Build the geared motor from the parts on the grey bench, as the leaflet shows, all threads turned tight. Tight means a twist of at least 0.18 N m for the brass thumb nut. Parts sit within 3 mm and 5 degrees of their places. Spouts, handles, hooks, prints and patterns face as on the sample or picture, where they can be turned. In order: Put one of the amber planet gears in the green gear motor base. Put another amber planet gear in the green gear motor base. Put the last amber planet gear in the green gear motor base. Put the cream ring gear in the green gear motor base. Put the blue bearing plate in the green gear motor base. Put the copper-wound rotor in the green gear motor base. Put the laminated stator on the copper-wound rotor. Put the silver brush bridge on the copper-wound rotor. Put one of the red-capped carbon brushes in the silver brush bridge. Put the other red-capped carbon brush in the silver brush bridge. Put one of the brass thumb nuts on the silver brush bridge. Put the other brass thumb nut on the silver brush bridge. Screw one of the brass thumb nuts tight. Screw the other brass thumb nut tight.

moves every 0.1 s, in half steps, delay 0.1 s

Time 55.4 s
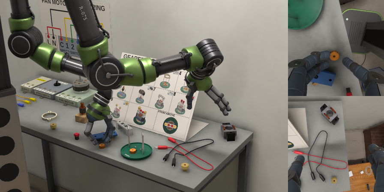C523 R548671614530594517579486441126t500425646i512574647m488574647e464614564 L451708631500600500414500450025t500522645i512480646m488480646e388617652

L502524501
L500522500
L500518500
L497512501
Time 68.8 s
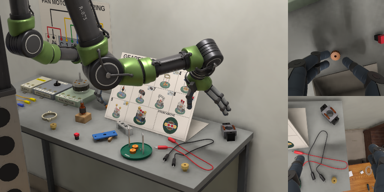C523 R548671614530594517579486441126t500425646i512574647m488574647e464614564 L452707721500600500586500551025t500522645i512480646m488480647e388617650

L500516500
L498520499
L498522499
L498522499
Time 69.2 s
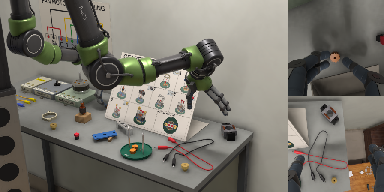C523 R548671614530594517579486441126t500425646i512574647m488574647e464614564 L452709721500600500586500550025t500522645i512480646m488480647e388617651

L498516499
L498512499
hold
hold
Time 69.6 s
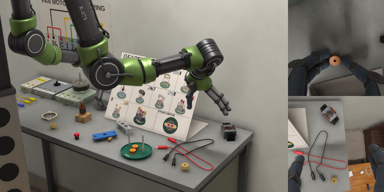C523 R548671614530594517579485441126t500425646i512574647m488574647e464614564 L452712721500600500586500550024t500521645i512480646m488480647e389617652

hold
hold
Lt500497500i500504500m500504500
Lt500496500m500505500
Lt500496500i500504500
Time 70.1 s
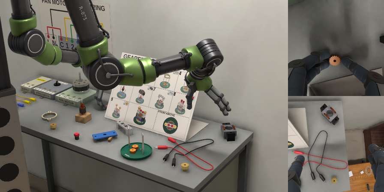C523 R548671614530594517579486440126t500425646i512574647m488574647e464614564 L452712721500600500586500550024t500521645i512480646m488480647e389617652

L497504496t500496500i500504500m500505500
Lt500496500i500504500m500505500
Lt500496500i500504500m500505500
Lt500501500i500504500m500499500
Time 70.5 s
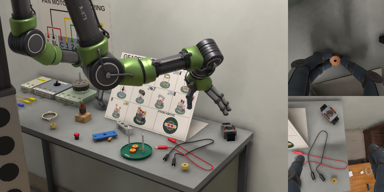C523 R548671614530594517579486441126t500425646i512574647m488574647e464614564 L452712721500600500586500550016t500517645i512484646m488485647e389617652

Lt500498499i500501499m500502499
Lt500494498i500503499m500504498
Lt500490497i500505498m500507498
Lt500490497i500506498m500508498
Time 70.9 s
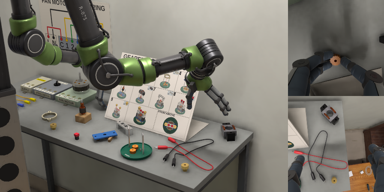C523 R548671614530594517579486441126t500425646i512574647m488574647e464614564 L452712721500600500586500551014t500517645i512486646m488486646e389617652

hold
Li500506498m500508497
Lt500492497
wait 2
L497498496
L497490496
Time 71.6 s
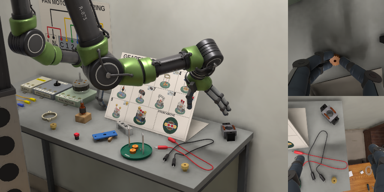C523 R548671614530594517579486441126t500425646i512574647m488574647e464614564 L452712721500600500586500550012t500515645i512487646m488486646e389617652

L495474497500502500500
L489460499504508497500
L474458497507524495500
L458464493513542493500
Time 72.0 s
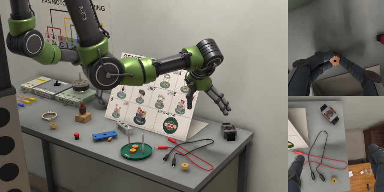C523 R548671615530594517579485441126t500425646i512574647m488574647e464614564 L452708721501600501587499549012t500515645i512487646m488486646e388617650

L450468488517560491500
L448468482522574489500
L456464473524582490500
L466460463525586493500
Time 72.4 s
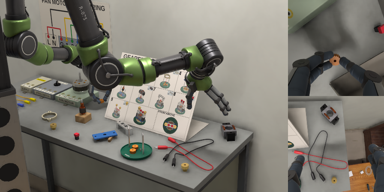C523 R548671614530594517579486441126t500425646i512574647m488574647e464614564 L444703719506600508598493520012t500515645i512487646m488486646e384616643

L480458450523588497500
L492456441522588498500
L507456430521588500500
L519456421518588501500
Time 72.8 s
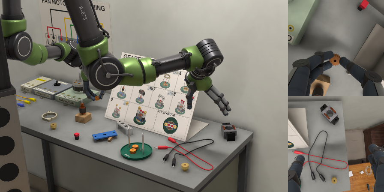C523 R548671614530594517579486441126t500425646i512574647m488574647e464614564 L441697712513598515596491473012t500515645i512487646m488486646e382615636

L532456410515588502500
L543454403512588502500
L556456392510588503500
L567456384508588502500
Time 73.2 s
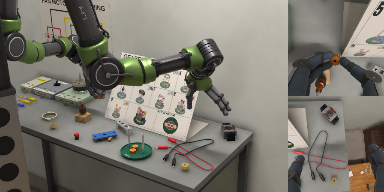C523 R548671614530594517579485441126t500425646i512574647m488574647e464614564 L447690698519597516573497432012t500515645i512487646m488486646e377614633

L577458376506586501500
L582460370504584500500
L587464365504580500500
L591468363504578500500
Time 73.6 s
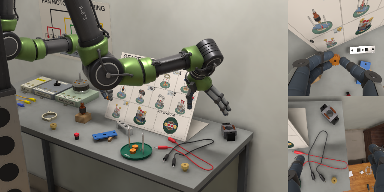C523 R548671614530594517579485441126t500425646i512574647m488574647e464614564 L459684679524596510535501406012t500515645i512487646m488486646e372614637

L592472361503574502500
L592478357501572503500
L590484356502568505500
L588490352502566508500
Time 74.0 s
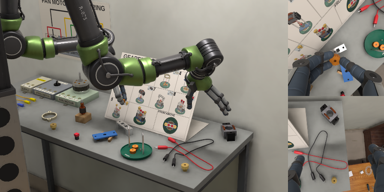C523 R548671614530594517579485441126t500425646i512574647m488574647e464614564 L473680658526597503496504400012t500515645i512487646m488486646e376615647

L582498349504564514500
L574508344504562521500
L556520348505556528500
L539534357506548533500
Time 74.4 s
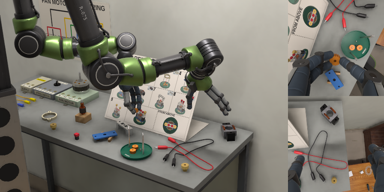C523 R548671614530594517579485440126t500425646i512574647m488574647e464614564 L485680635518598498463505407012t500515645i512487646m488486646e393617652

L521554388506534531500
L507574422505520524500
L498586458
L496588482
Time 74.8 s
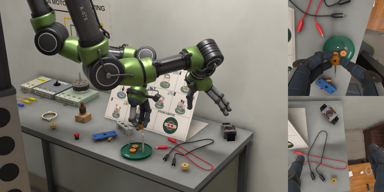C523 R548671614530594517579486440126t500425646i512574647m488574647e464614564 L489689618502600500446501416012t500515645i512487646m488486646e413614648

L496578495
L496566500500500500500
L497548501
L497532501
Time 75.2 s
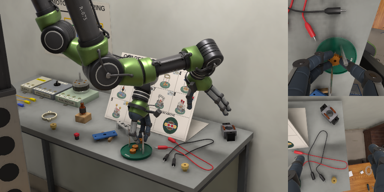C523 R548671614530594517579486440126t500425646i512574647m488574647e464614564 L488701617500600500445500416012t500515645i512487646m488486646e419612647

L500516500500500500500
hold
hold
L497500501
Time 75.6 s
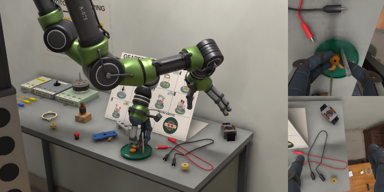C523 R548671614530594517579486440126t500425646i512574647m488574647e464614564 L489704617500600500445500416012t500515645i512487646m488486646e422611646

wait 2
L497500501
L497502501
L497506501
L497510501
L497512501
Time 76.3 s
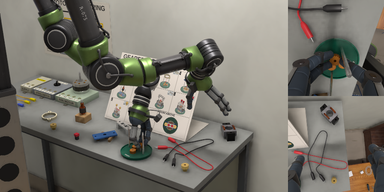C523 R548671614530594517579486440126t500425646i512574647m488574647e464614564 L488705617500600500445500416012t500515645i512487646m488486646e422611646

L497514501
L497514501
L497514501
L498514499
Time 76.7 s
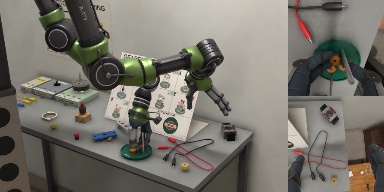C523 R548671614530594517579486440126t500425646i512574647m488574647e464614564 L488707617500600500445500416012t500515645i512487646m488486646e423610646

L497514501
L497510501
L497506501
hold
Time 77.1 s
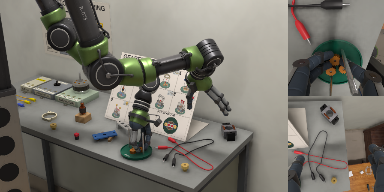C523 R548671614530594517579486440126t500425646i512574647m488574647e464614564 L488709617500600500445500416012t500515645i512487646m488486646e425609646

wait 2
R497498496500502500500 Lt500494498i500505498m500506498
R496498486500504500500 Lt500498499i500502499m500502499
R493498471501508498500 Lt500501500i500499500m500499500
R491496454501510498500 Lt500502500i500498500m500498500
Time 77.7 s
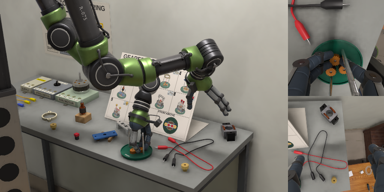C523 R548671614530594517579486440126t500425646i512574647m488574647e464614563 L488710617500600500445500416012t500516645i512487646m488486646e425609646

R489496434501514498500 Lt500502500i500497500m500497500
R490496416500518500500 Lt500502500
R487496405500520500500 L497496501
R488496404499520502500 L497486501
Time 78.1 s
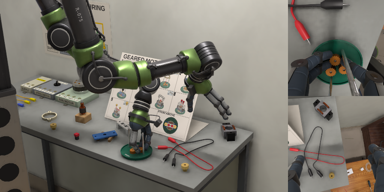C523 R547670607531594516575486436126t500425646i512574647m488574647e459615560 L488710617500600500445500416016t500517645i512485646m488484646e425609646

R488498415497518501500 L497468501i500498500m500499500
R489498430497516501500 L497446501m500499500
R491498451497512501500 L497420501
R493498468500508500500 L497398501499500497500t500501501i500499501m500499501
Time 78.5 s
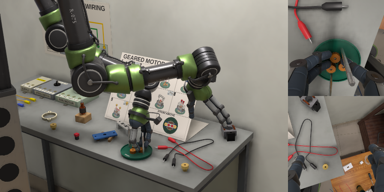C523 R545670591532594512568486428126t500425646i512574647m488574647e454616558 L488706617500600500445500416019t500518645i512483646m488483646e422610646

R495498484500506500500 L492388507499502493500
L487392515497506485500
L475414536494516469500
L462442559494526453500
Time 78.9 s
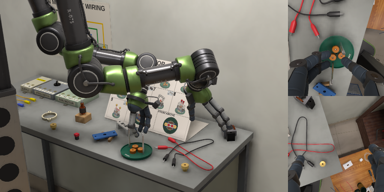C523 R545670587532594510565486425126t500425646i512574647m488574647e452616557 L488690618503600499445501417021t500519646i512481647m488482647e413613648

L446462584499534444500
L434472605505540443500
L426478624514544451500
L419484636523544460500
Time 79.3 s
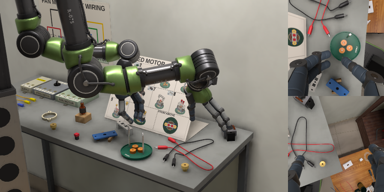C523 R545670587532594510565486425126t500425646i512574647m488574647e452616557 L482683628528596495435515426021t500520646i512481647m488482647e393617652

L417488644534542473500
L414494649541540484500
L413498651546540496500
L413504651548538504500
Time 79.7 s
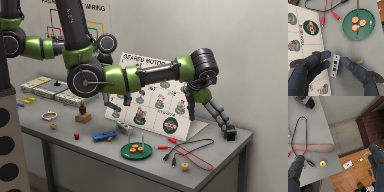C523 R545670587532594510565486425126t500425646i512574647m488574647e452616557 L471680650544590499424537446021t500520646i512481647m488482647e374615650

L415508652550536512500
L415512652549536518500
L416516650548536525500
L418520647545536530500
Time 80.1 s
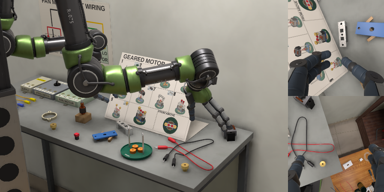C523 R545670587532594510565486425126t500425646i512574647m488574647e453616557 L458681674543589512415545473021t500520646i512481647m488482647e368614645

L422524642540536534500
L427526634534536537500
L435528620526534535500
L442530603521532532500
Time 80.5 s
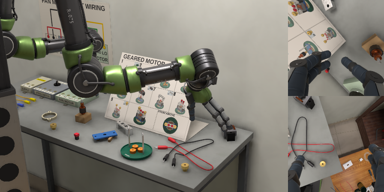C523 R545670587532594510565486425126t500425646i512574647m488574647e453616557 L446684696532592524406534499021t500520646i512481647m488482647e370614641

L453528584513528526500
L464524565509524521500
L476518546506518515500
L485512531504512509500
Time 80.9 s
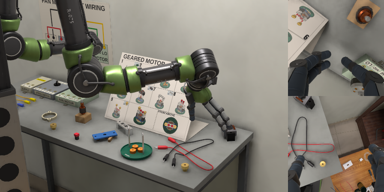C523 R545670587532594510565486425126t500425646i512574647m488574647e452616557 L438688710523594527403519517021t500520646i512481647m488482647e375615641

L491506516503508504500
hold
hold
L497500501500500500500
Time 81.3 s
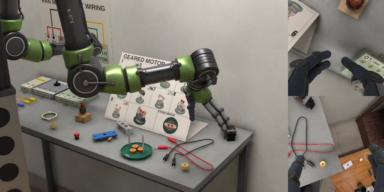C523 R545670587532594510565486425126t500425646i512574647m488574647e452616557 L436690714521594527404515522021t500520646i512481647m488482647e377615642

hold
hold
B499500501
B493497511
B482492528
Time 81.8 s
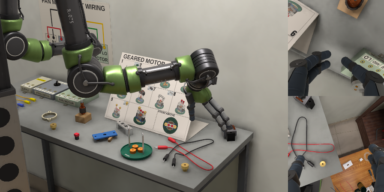C523 R545670587532594510565486425126t500425646i512574647m488574647e452616557 L436690714520594527404514522021t500520646i512481647m488482647e377615642

B470487546
B463484556
B462484556
B468486548
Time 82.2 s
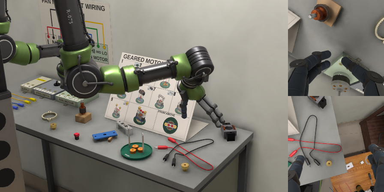C523 R540671594531594513571486431126t500425646i512574647m488574647e449616554 L420690710517594529402514513021t500520646i512481647m488482647e364615629

B479491532
hold
hold
hold
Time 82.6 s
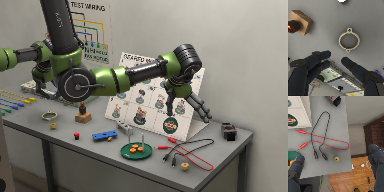C523 R530669598530594517579486440126t500425646i512574647m488574647e447616551 L396689699515594532401515501021t500520646i512481647m488482647e355615617

R499500504
hold
hold
hold
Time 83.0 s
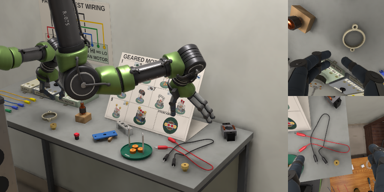C523 R532670601529594516579486440126t500425646i512574647m488574647e447616551 L399690702514594531401514502021t500520646i512481647m488482647e356615618

hold
hold
hold
hold
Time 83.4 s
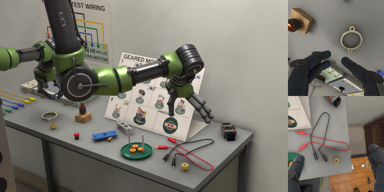C523 R531670599530594517579486440126t500425646i512574647m488574647e447616551 L398690701514594531401515502021t500520646i512481647m488482647e355615618

hold
hold
hold
L496498499496498502500t500505500i500495500m500495500
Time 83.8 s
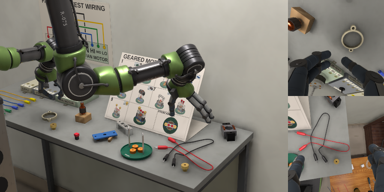C523 R531670600530594517579486440126t500425646i512574647m488574647e447616551 L398690701514594531401514502021t500520646i512481647m488482647e355615618

L492500501489496504500t500514500i500487500m500486500
L483510501478492507500t500521500i500479500m500479500
L474524499471488509500t500521500i500479500m500479500
L467544498465486512500
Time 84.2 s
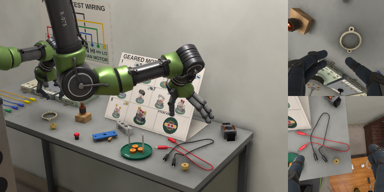C523 R531670600530594517579486440126t500425646i512574647m488574647e447616551 L397690701512596527401513499043t500531646i512471647m488471647e357615619

L463560497465486512500
L467566498468486512500
L473566497474488512500
L482554500481492510500
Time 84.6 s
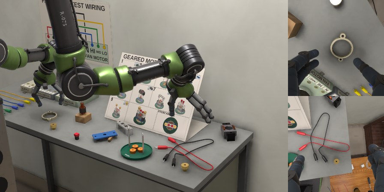C523 R531670600530594517579486440126t500425646i512574647m488574647e447616551 L392698700505599510401506490071t500545646i512457647m488457647e363616627

L489540498486494507500
L493522499
L497510497496498502500
hold
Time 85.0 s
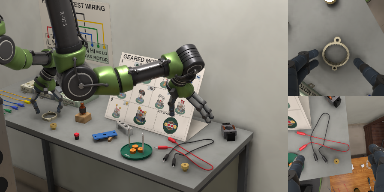C523 R531670600530594517579486440126t500425646i512574647m488574647e447616551 L390706700500600501401501486071t500545646i512457647m488457647e367617633

L499500499
hold
hold
L499504499
L499510499
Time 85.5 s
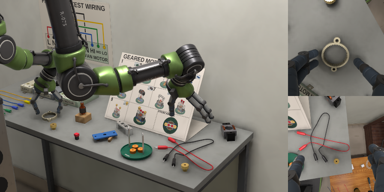C523 R531670600530594517579486440126t500425646i512574647m488574647e447616551 L390706700500600500401500486071t500545646i512457647m488457647e367617634

L499516499
L499522499
L499524499
L499524499
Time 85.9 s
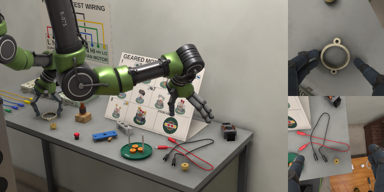C523 R531670600530594517579486440126t500425646i512574647m488574647e447616551 L390709700500600500401500486071t500545646i512457647m488457647e368616635

L500518500
L500512500
hold
hold
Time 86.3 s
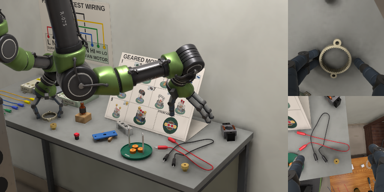C523 R531670600530594517579486440126t500425646i512574647m488574647e447616551 L390712700500600500401500486071t500545646i512457647m488457647e369616636

hold
Lt500500499m500499499
Li500499499
hold
Lt500496500i500504500m500504500
Lt500494500i500505500m500505500
hold
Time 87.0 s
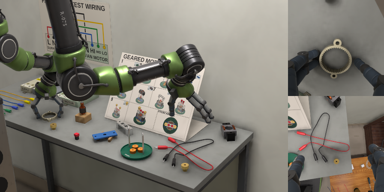C523 R531670600530594517579486440126t500425646i512574647m488574647e447616551 L390712700500600500401500486071t500545645i512457646m488456646e369616636

Lt500495500i500505500m500505500
Lt500495501i500505501m500505501
Lt500495501i500505501
Lt500500501i500505500m500500501
Lt500498500i500502500m500502500
Lt500494499i500504499m500504499
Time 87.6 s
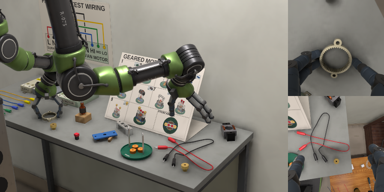C523 R531670600530594517579486440126t500425646i512574647m488574647e447616551 L390712700500600500401500486061t500540646i512463647m488462647e369616636

Lt500490498i500506499m500507499
hold
Lt500490499i500507499m500508499
Li500508499
Lt500491499
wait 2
L497496497
L498490496500502500500
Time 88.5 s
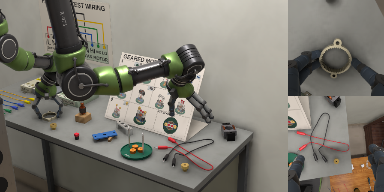C523 R531670600530594517579486440126t500425646i512574647m488574647e447616551 L390712700500600500401500486059t500538645i512463646m488463646e369616636

L504478493504508498500
L513466485508518497500
L529458470517532493500
L544452453522546493500
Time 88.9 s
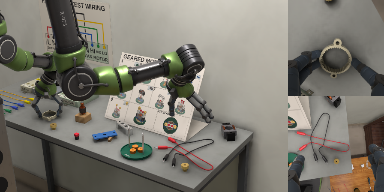C523 R531670600530594517579486440126t500425646i512574647m488574647e447616551 L391709700501600502401501489059t500538645i512463646m488463646e367617634

L561446440528560490500
L575442427528570490500
L587442419526576488500
L597442412522580490500
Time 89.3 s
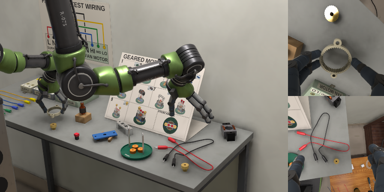C523 R531670600530594517579486440126t500425646i512574647m488574647e447616551 L399702692507599513402504517059t500538645i512463646m488463646e358616622

L605444406518582489500
L610446400514582491500
L615450396511582494500
L618454393510584495500
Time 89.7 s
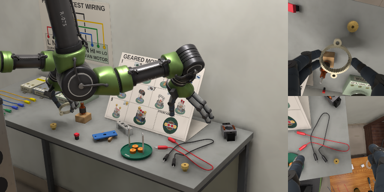C523 R531670600530594517579486440126t500425646i512574647m488574647e447616551 L415693679519596519418505557059t500538645i512463646m488463646e345614621

L621458393508584497500
L624462390508584497500
L625466389507584498500
L625470389508584499500
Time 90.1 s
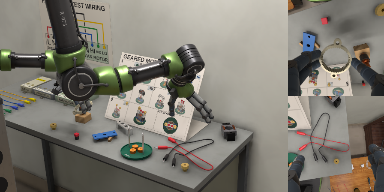C523 R531670600530594517579486440126t500425646i512574647m488574647e447616551 L431687665526595515445502584059t500538645i512463646m488463646e344614628

L626476390509584502500
L625480392510584506500
L622486395510584509500
L617490398511584515500
